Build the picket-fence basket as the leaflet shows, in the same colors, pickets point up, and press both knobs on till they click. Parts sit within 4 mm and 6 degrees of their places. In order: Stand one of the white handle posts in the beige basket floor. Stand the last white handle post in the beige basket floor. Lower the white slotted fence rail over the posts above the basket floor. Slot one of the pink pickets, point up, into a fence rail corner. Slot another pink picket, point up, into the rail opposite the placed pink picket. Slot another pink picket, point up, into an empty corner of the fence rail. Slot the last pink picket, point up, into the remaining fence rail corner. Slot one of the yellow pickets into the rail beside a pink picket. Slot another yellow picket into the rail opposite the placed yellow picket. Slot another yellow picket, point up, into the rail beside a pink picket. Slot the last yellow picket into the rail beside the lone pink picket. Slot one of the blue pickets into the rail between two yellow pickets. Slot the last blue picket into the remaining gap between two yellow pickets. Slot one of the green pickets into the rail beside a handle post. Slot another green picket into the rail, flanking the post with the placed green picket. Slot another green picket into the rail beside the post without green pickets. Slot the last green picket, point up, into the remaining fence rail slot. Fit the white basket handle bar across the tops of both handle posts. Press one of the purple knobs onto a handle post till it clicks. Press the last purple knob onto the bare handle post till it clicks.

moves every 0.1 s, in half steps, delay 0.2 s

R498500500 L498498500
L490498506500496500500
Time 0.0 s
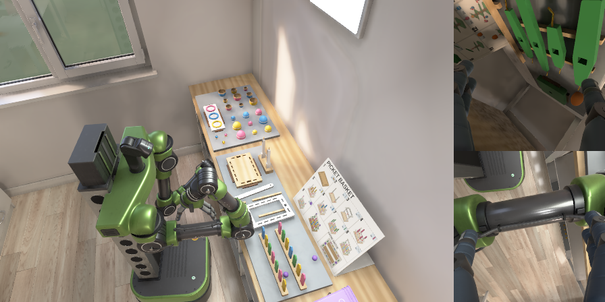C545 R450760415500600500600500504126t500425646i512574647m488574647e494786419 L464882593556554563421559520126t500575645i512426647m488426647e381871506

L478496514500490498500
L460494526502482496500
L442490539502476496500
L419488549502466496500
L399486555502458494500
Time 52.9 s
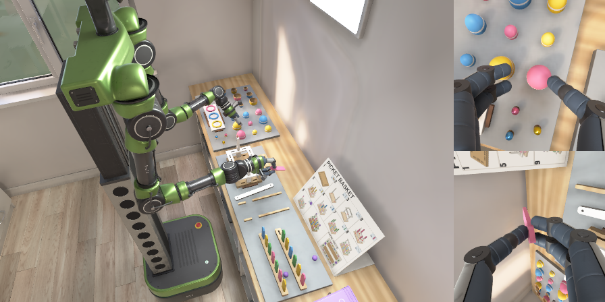C545 R533765483567565536438576479001t500491645i512510646m488509647e408731420 L496790599539587529541513409043t500531645i512470646m488471646e403732541

R461504608503514527500
R456504622499514536500
R452502633493514545500
R450502641486510556500
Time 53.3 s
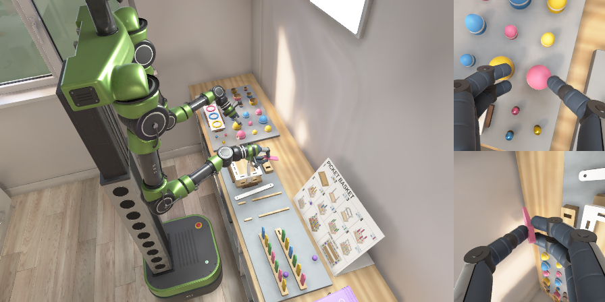C545 R527765501563570533429570488001t500491645i512510646m488509647e416732419 L496790599539587529541513409043t500531645i512470646m488471646e403732541

R449502647478504567500
R449506647470496573500
R453516637462490576500
R459528618458486575500
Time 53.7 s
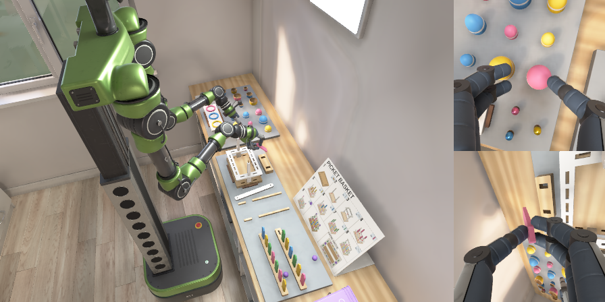C545 R518767527534592521408537486001t500491645i512510646m488509647e435731442 L496790599539587529541513409043t500531645i512470646m488471646e403732541

R471538588458486565500
R480544557465490552500
R488548526477494530500
R494546507
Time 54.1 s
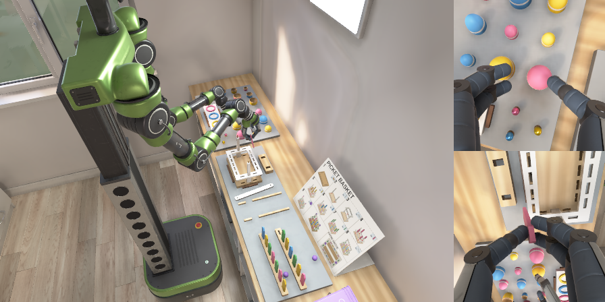C545 R512773543499600501403499476001t500491645i512510646m488509647e448723463 L496790599539588529541512409043t500531645i512470646m488471646e403732541

R496532497
hold
hold
R500500498500500500500
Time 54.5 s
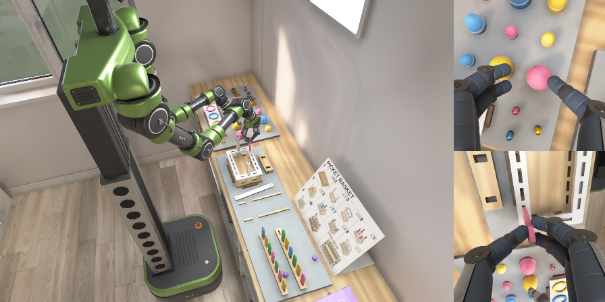C545 R511780545489599493404488475001t500491645i512510646m488509647e453717472 L496790599539587529541512409043t500531645i512470646m488471646e403732540

hold
hold
R498496498500508498500
R497496495501516496500
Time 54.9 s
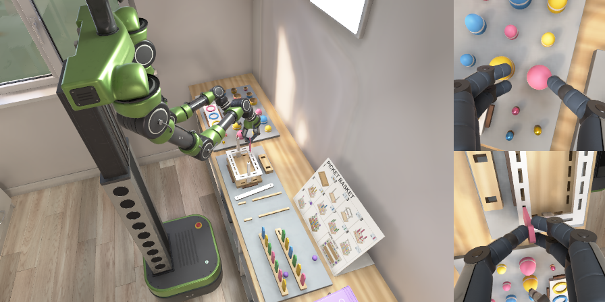C545 R511780546489599493404488475001t500491645i512510646m488509647e453717472 L496790599539587529541512409043t500531645i512470646m488471646e403732540

R495498495501516494500
R496502497
R496504497
R498508498
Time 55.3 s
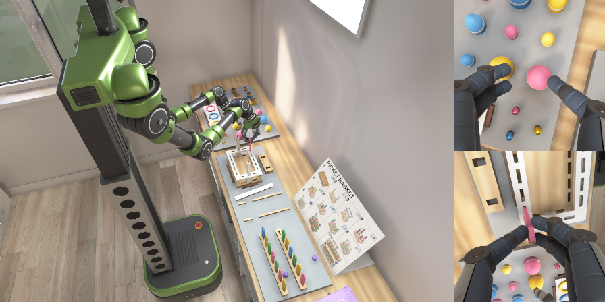C545 R511780545491599495402490482001t500491645i512510646m488509647e453717472 L496790599539587529541512409043t500531645i512470646m488471646e403732540

R498516498
R498524498
R498520498
hold
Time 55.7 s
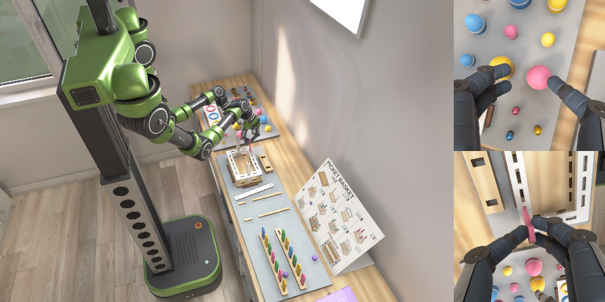C545 R511782545491599494402490482001t500491645i512510646m488509647e453717472 L496790599539587529541512409043t500531645i512470646m488471646e403732540

hold
hold
hold
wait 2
R499498496
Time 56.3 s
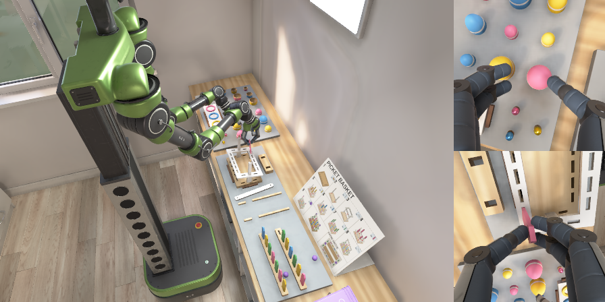C545 R511784545491599495402490482001t500492645i512511646m488509647e453717472 L496790599539587529541512409043t500531645i512470646m488471646e403732540

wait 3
R498490498
R498480498t500509496i500491496m500490496
R498474498
R498474498
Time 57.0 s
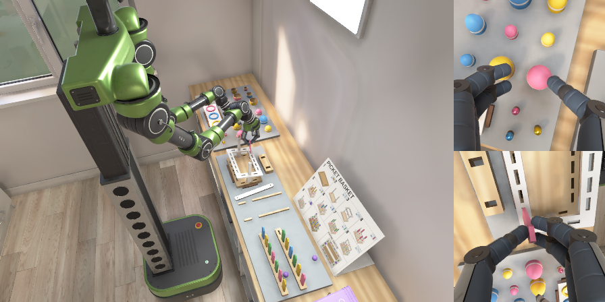C545 R511784545491599495402490482001t500491645i512511646m488509647e453717472 L496790599539587529541512409043t500531645i512470646m488471646e403732540

R498482498
hold
hold
hold
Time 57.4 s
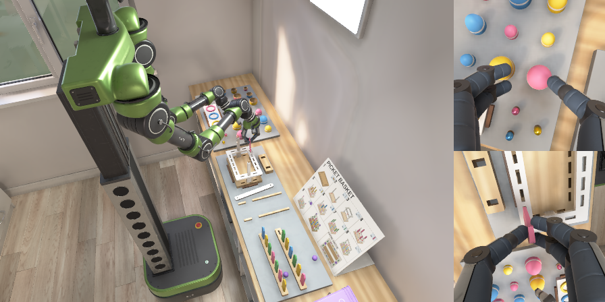C545 R511780545491599495402490482001t500491645i512510646m488509646e452717472 L496790599539587529541512409043t500531645i512470646m488471646e403732540

hold
R498498500497486504500
R498498502497476505500
R498498502497476505500
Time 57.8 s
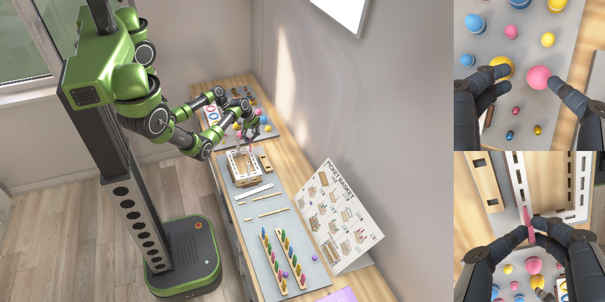C545 R511780545491599495402490482001t500491645i512510646m488509646e453717472 L496790599539587529541512409043t500531645i512470646m488471646e403732540

R498500500
R498504500
R498508498
R498516498
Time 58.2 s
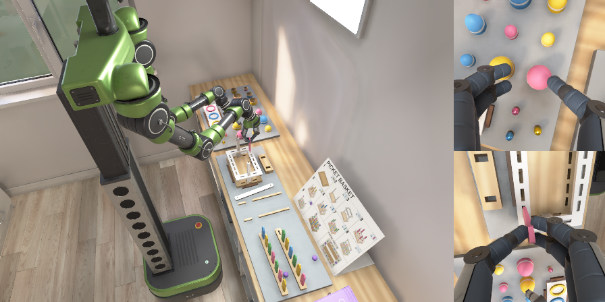C545 R510780546489599492405487471001t500491645i512510646m488509646e453717472 L496790599539587529541512409043t500531645i512470646m488471646e403732540

R498522498
R498520498
hold
hold
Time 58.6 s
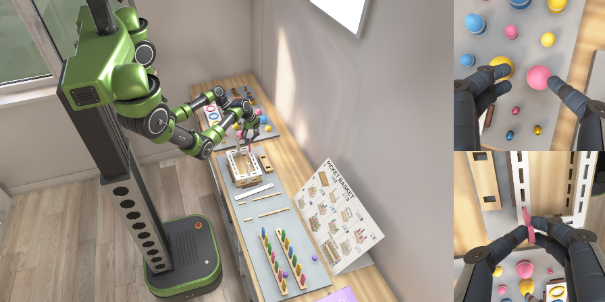C545 R510783546489599491405487471001t500491645i512510646m488509646e454717472 L496790599539587529541512409043t500531645i512470646m488471646e403732540

hold
R498522498
R498546498
R498558498
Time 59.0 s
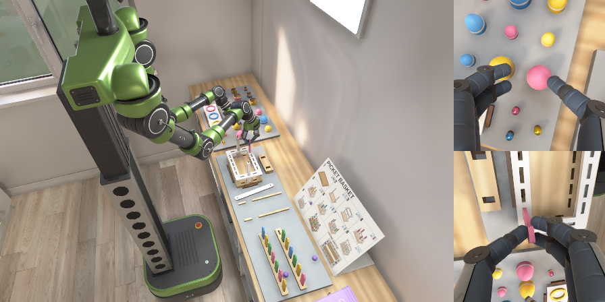C545 R510784546489599492405487471001t500491645i512510646m488509646e454716473 L496790599539587529541512409043t500531645i512470646m488471646e403732540

R498554498
R498540498
R498530498
R498524498
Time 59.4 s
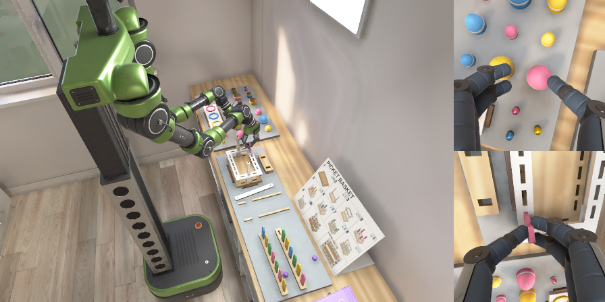C545 R510793546489599491405487471001t500491645i512510646m488509646e455715474 L496790599539587529541512409043t500531645i512470646m488471646e403732540

R498522498
R499516496
hold
hold
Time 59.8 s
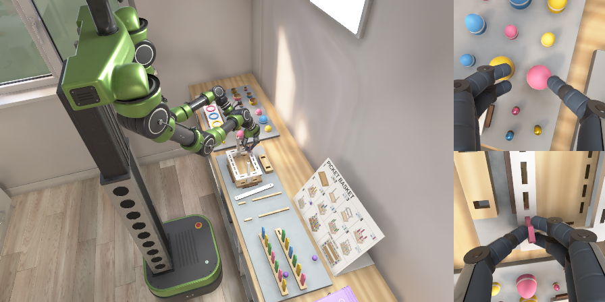C545 R510797546489599491405487471001t500491645i512510646m488509646e455714476 L496790599539587529541512409043t500531645i512470646m488471646e403732540

hold
R496498497
hold
Rt500505498i500496498m500495498
R498500498t500501500i500499500m500499500
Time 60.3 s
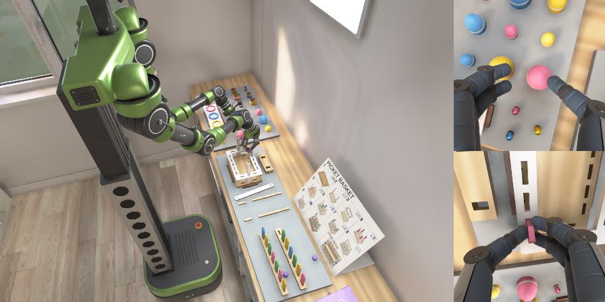C545 R510798546489599492405487471001t500491645i512510646m488509646e455714475 L496790599539587529541512409043t500531645i512470646m488471646e403732540

Rt500499500i500502500m500502500
R498502498t500497500i500503500m500503500
R498486498t500496500i500504500m500504500
R498462498t500491500i500508500m500508500
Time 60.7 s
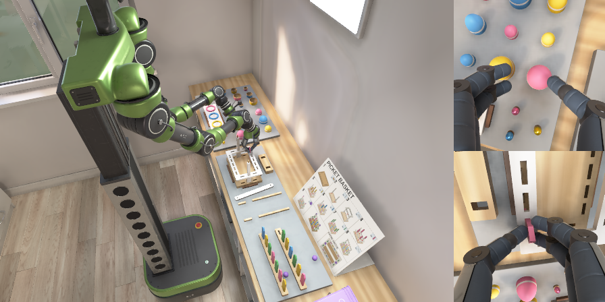C545 R510798546489599492405487471004t500490646i512512646m488510647e455714475 L496790599539587529541512409043t500531645i512470646m488471646e403732540

R501436494502500498500i500506500
R507420487508500493500
R516420475516502483500
R525428458527504469500t500499500
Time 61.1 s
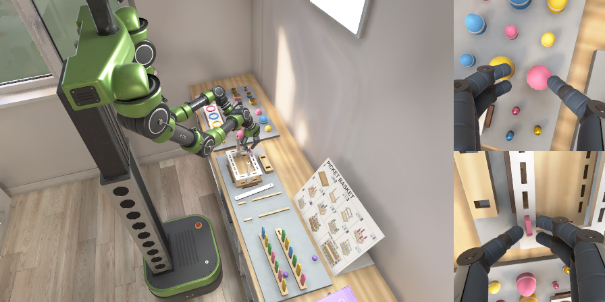C545 R510794546489599492405487471017t500483645i512518646m488516647e454715474 L496790599539587529541512409043t500531645i512470646m488471646e403732540

R540440435534508454500
R560448406539512443500
R577458385533512438500
R585470369528512436500
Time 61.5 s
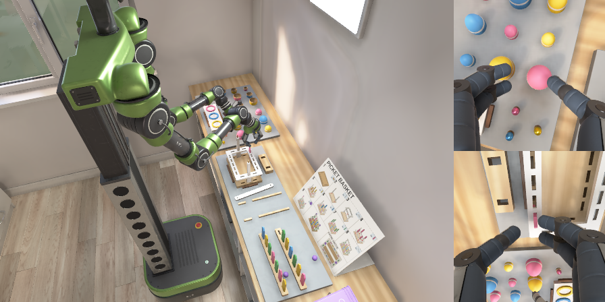C545 R515782541504600505404505473021t500480645i512519646m488519647e447724461 L496790599539587529541512409043t500531645i512470646m488471646e403732540

R584480362521508439500
R575486354516504442500
R563488348511498447500
R550490341504494452500
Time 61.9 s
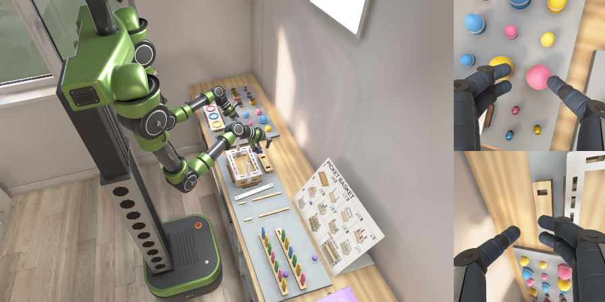C545 R531775518543588521413546484022t500480646i512519646m488519647e433732436 L496790599539587529541512409043t500531645i512470646m488471646e403732541

R535492344500490461500
R525494352494490468500
R517494361493490476500
R511496361489490485500
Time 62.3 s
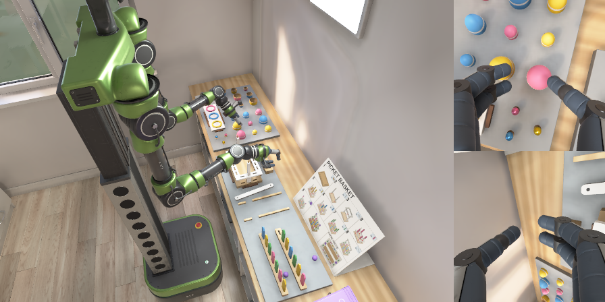C545 R539773495562575525427566484022t500480646i512519646m488519647e424733427 L496790599539587529541512409043t500531645i512470646m488471646e403732541

R504498362488492491500
R501498367484494499500
R499498379485496503500
R496502385484496509500
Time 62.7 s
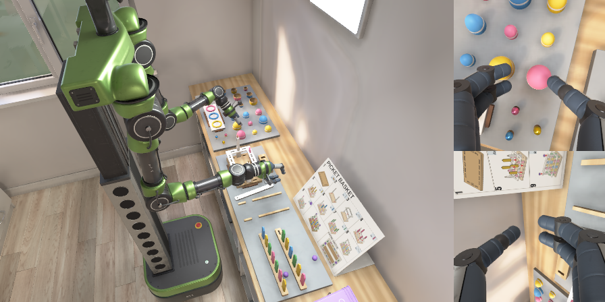C545 R542772469568569525436572475022t500480646i512519646m488519647e411732424 L496790599539587529541512409043t500531645i512470646m488471646e403732541

R492508374480498516500
R486510354477500524500
R477514338474504535500
R468518330475508544500
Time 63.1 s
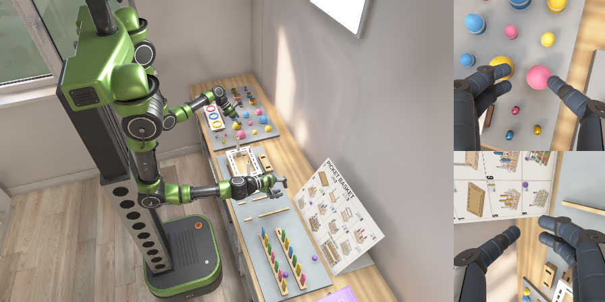C545 R541773449563575520433566466022t500480646i512519646m488519647e409731428 L496790599539587529541512409043t500531645i512470646m488471646e403732541

R462522331475512552500
R457526334476516558500
R456534340478522565500
R456546348484526568500
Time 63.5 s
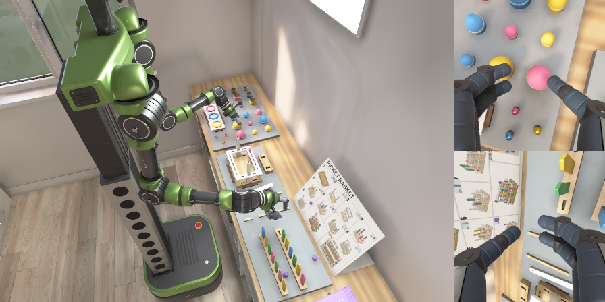C545 R536777421543590506418542462022t500480645i512519646m488519647e415732431 L496790599539587529541512409043t500531645i512470646m488471646e403732541

R465562376488524567500
R476578411493518562500
R488576450496510546500
R496566479
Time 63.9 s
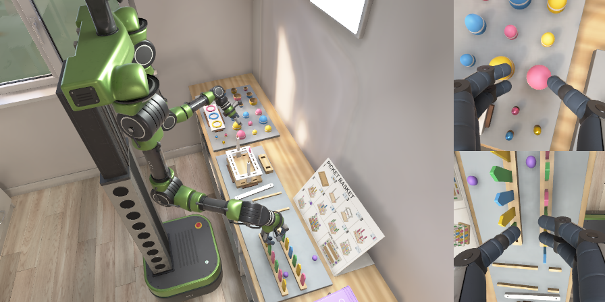C545 R529784398511599495405509470022t500480645i512519646m488519647e426733428 L496790599539587529541512409043t500531645i512470646m488471646e403732541

R499542496
R498522502
hold
hold
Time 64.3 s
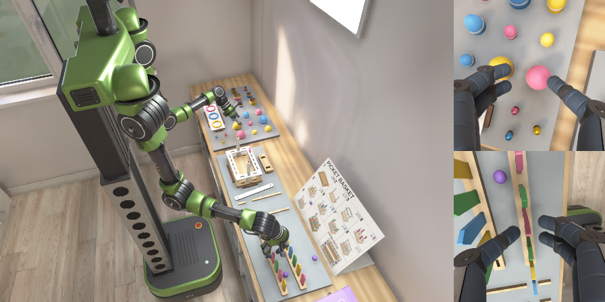C545 R527796392490599494404489475022t500480645i512519646m488519647e436732424 L496790599539587529541513409043t500531645i512470646m488471646e403732541

hold
hold
hold
hold
hold
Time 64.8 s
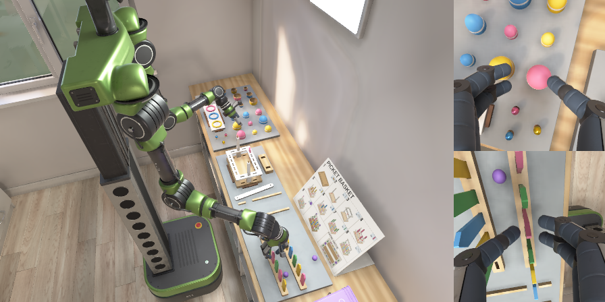C545 R527797392491599493404489475022t500480646i512519646m488519647e435732424 L496790599539587529541513409043t500531645i512470646m488471646e403732541

R498498502
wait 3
R500510500t500505500i500496501m500494500
R500520500
R500520500t500505500i500496500
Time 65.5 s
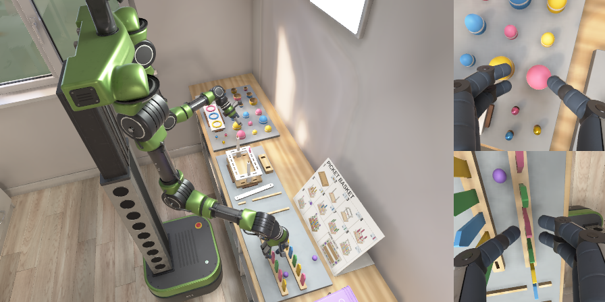C545 R527797392491599493404489474020t500481646i512519646m488518647e435732424 L496790599539587529541513409043t500531645i512470646m488471646e403732541

R498510500500500500500t500505500i500494500m500494500
R498502500t500505500i500494500m500494500
Rt500505500i500494500m500494500
Rt500505500i500494500m500494500
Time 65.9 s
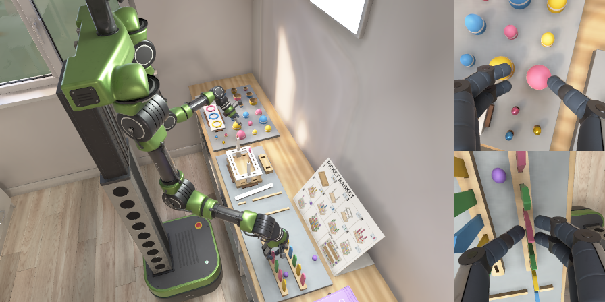C545 R527800392490599494404489474007t500487646i512513647m488511647e436732424 L496790599539587529541513409043t500531645i512470646m488471646e403732541

Rt500501500i500494500m500498500
Rt500503498i500497498m500497498
Rt500508496i500495497m500494497
Rt500512494i500493496m500491496
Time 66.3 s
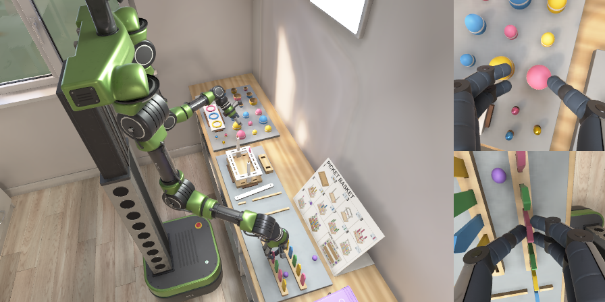C545 R527799392490599494404489474003t500489646i512509648m488508648e436732424 L496790599539587529541513409043t500531645i512470646m488471646e403732541

Rm500491496
R498486500
R498462500t500510496i500492497
R498430502
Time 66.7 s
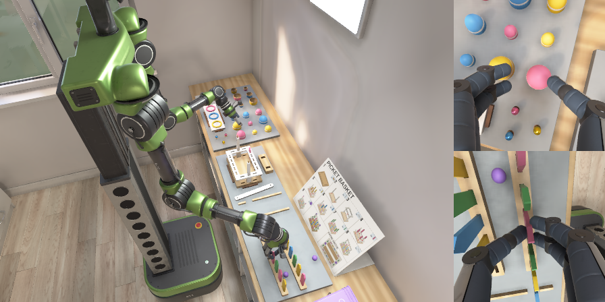C545 R527799392490599494404489474001t500490645i512509647m488508647e436732424 L496790599539587529541513409043t500531645i512470646m488471646e403732541

R500400502
R500380512500498488500
R501370525499496465500
R504374550500492443500
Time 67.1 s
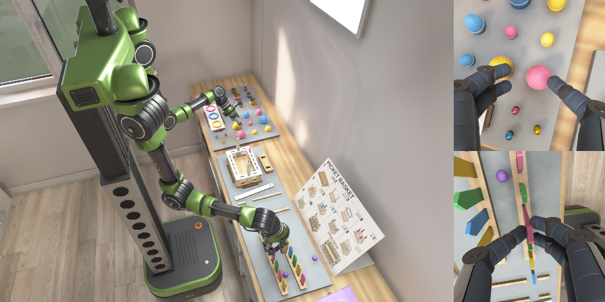C545 R527788393491599493404489474001t500490645i512509647m488508647e435732424 L496790599539587529541513409043t500531645i512470646m488471646e403732541

R508384577503486429500
R516406610507482426500
R525438634515478430500
R532472650519480437500
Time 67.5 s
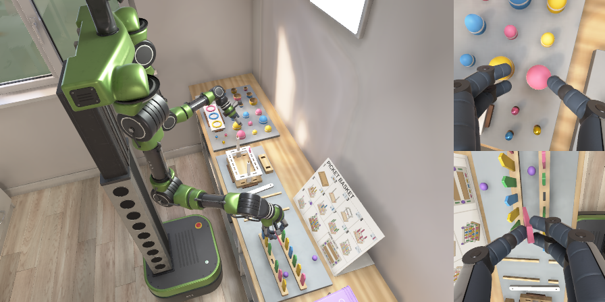C545 R530765404527596495408524468001t500490645i512509647m488508647e419732430 L496790599539587529541513409043t500531645i512470646m488471646e403732541

R537500657526482446500
R534516660528488453500
R528524661531494459500
R515522652529498467500
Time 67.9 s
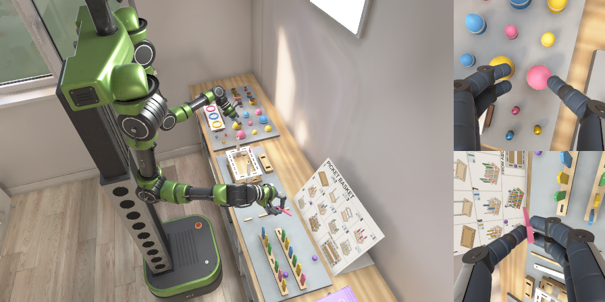C545 R536762427554584508424553463001t500490645i512509647m488508647e408731432 L496790599539587529541512409043t500531645i512470646m488471646e403732541

R502518639525502477500
R492512627522502482500
R476508624520504490500
R460504624519506496500
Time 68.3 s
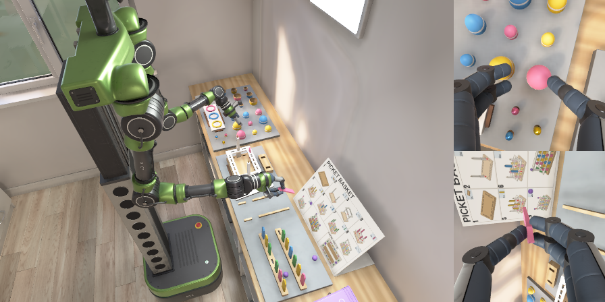C545 R539765452568570521435571472001t500490645i512509647m488508647e404730426 L496790599539587529541513409043t500531645i512470646m488471646e403732541

R440498620518506502500
R424492611515506507500
R409486602513506515500
R394484596510506522500
